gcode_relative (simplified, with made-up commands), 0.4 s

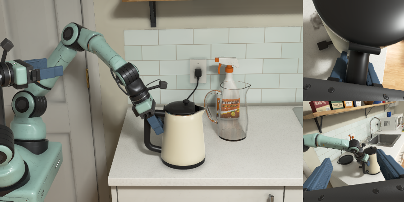R 188 -179 1320, 75 65 -7, 66 -75 0, 94. L 490 9 1032, 45 0 -89, 0 -100 0, 28. Camera 580 -1472 1722, -7 93 -37, 100 6 -4

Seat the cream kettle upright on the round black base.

T2 G91 G1 X0.4 Y-0.8 Z13.9 A0.0 B0.0 C0.0 S0.0
